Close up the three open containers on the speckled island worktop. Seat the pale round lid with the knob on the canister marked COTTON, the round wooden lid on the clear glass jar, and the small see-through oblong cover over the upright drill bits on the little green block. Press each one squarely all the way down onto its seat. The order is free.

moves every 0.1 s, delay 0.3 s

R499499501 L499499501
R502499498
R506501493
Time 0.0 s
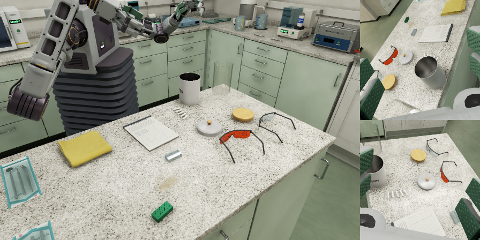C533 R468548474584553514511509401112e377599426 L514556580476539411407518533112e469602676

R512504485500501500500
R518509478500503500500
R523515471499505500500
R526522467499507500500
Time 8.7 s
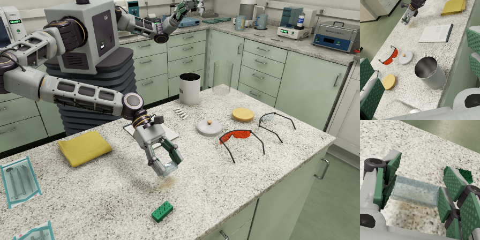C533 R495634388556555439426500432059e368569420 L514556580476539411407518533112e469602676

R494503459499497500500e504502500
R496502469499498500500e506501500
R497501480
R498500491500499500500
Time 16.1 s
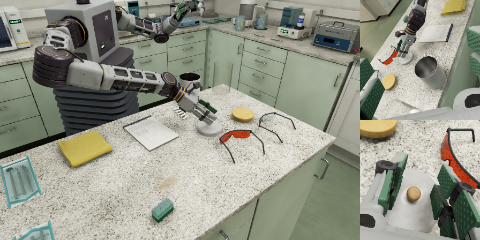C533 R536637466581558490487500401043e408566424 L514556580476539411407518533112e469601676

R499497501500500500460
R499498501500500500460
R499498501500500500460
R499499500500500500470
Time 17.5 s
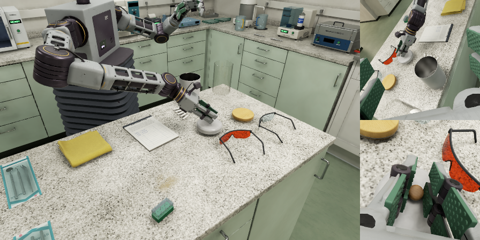C533 R536635466582557491489501401019e407566423 L514556580476539411407518533112e469601676

R488463542500492500500
R488463543500491500500
R486466545500490500500
R486469547500490500500e510487504
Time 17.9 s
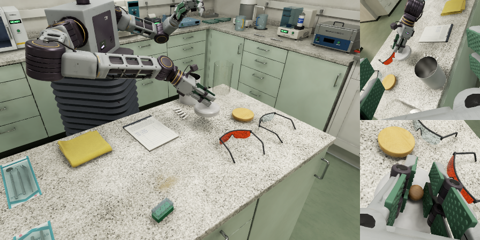C533 R533619476582557499498500400019e404561423 L514556580476539411407518533112e470602676

R485476550500491500500e515486506
R485482552500491500500e519488508
R484490553500491500500e522491510
R484495554500491500500e525493511
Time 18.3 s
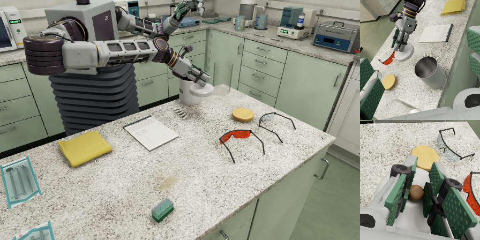C533 R527605495581557510512500401019e405557423 L514556580476539411407518533112e470602676

R484500551500493499500e527495512
R486502544500494499500e526496513
R489501534500496500500
R492501524500497500500
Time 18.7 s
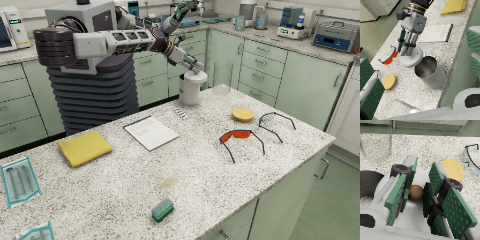C533 R521600516579558520524500403019e413552427 L514556580476539411407518533112e470602676

R495500513
hold
hold
hold
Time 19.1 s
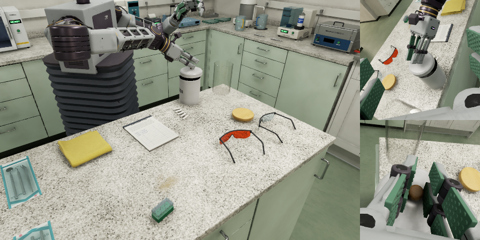C533 R517602531578557524530499405019e422551431 L514556580476539411407518533112e469601676

hold
R497504498
R496510497
R496513497
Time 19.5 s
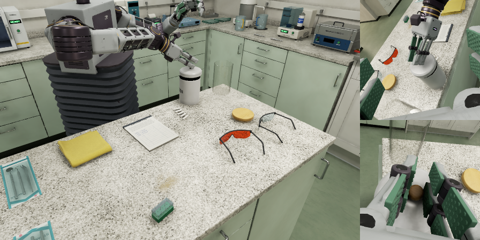C533 R517602532578557525530500405019e423551431 L514556580476539411407518533112e469601676

R498513498
R499511500
R499509500
R499507500e504501503
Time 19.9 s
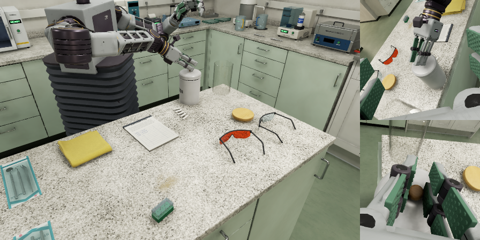C533 R516605531578557525530499405019e422553431 L514556580476539411407518533112e469601676

R499508500
hold
R499508499
R499508499500500502500
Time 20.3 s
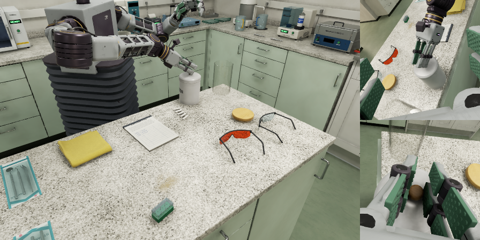C533 R516609531579557525530500405019e423555431 L514556580476539411407518533112e469601676

hold
hold
R499504500500500502526
R499501500
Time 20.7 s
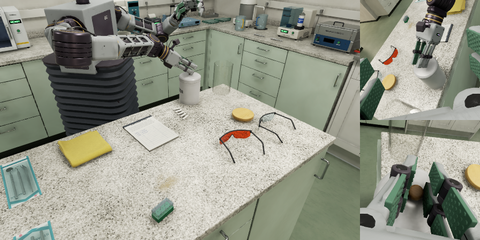C533 R516609531579556525530499405019e423555431 L514556580476539411407518533112e470601676

R499501500500500501500
R498499500
hold
hold
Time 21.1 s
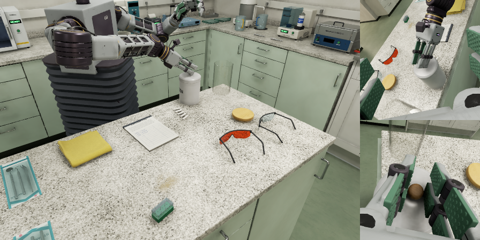C533 R516609531578557525530500405023e423555431 L514556580476539411407518533112e470602676

hold
hold
R499488499500502500500
R499479497500504499504
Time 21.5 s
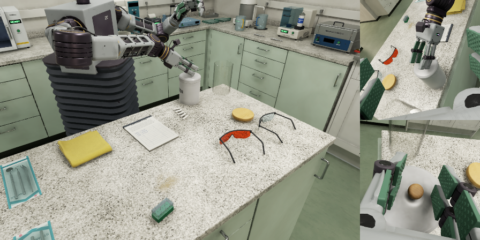C533 R516609531578557525530500405046e422555431 L514556580476539411407518533112e470602676

R504477493500506499500
R512484488500508499512e506491506
R524496482500510499500
R532509477500512499512
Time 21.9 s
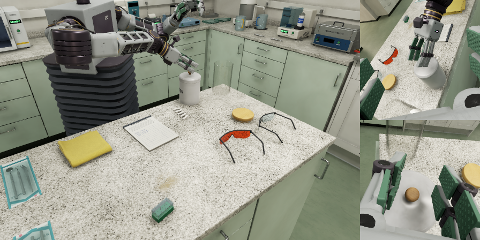C533 R516605530579557522527500404049e422553431 L514556580476539411407518533112e469601676

R538519473500513499500
R540521472500514499513e520509511
R541522470500514499500e521508513
R541521471500514498513e523509516
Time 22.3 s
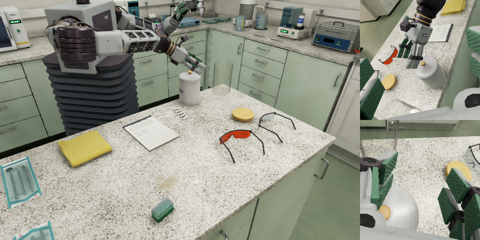C533 R527605522582556510512500401069e425552433 L514556580476539411407518533112e469601676

R541522471500515498500e525512519
R541522471500515498513e525513520
R541522470500514499500
R541521471500512499511
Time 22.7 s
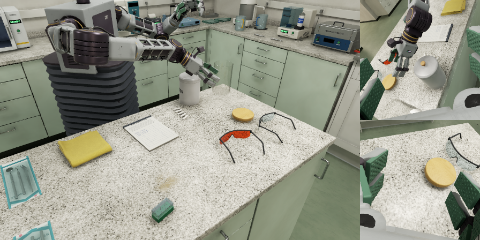C533 R545615510583555493492500400090e433556438 L514556580476539411407518533112e469601676

R537520473499510499500
R533517476499509498505e518513520
R525513481500506499500e516510518
R517509487500504499500e512506514
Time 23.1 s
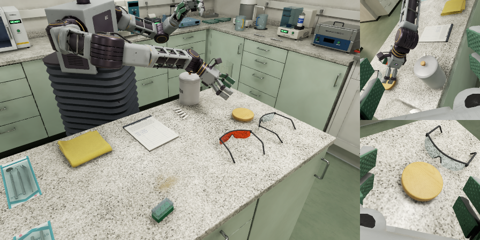C533 R563624498581554477473500404108e443561446 L514556580476539411407518533112e469601676

R508503494e507504509
Re504504505
hold
hold
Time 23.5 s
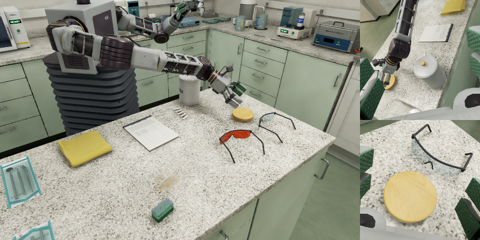C533 R573630491579553470465500406111e449565452 L514556580476539411407518533112e469602676

R503506498
R507514497
R509520496
R509520496
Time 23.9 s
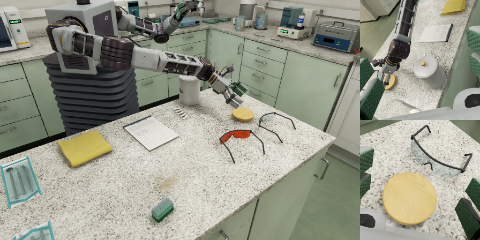C533 R573630491580553470465500406111e449566452 L514556580476539411407518533112e469602676

R507519496
R505516498
R503514498
R502512499
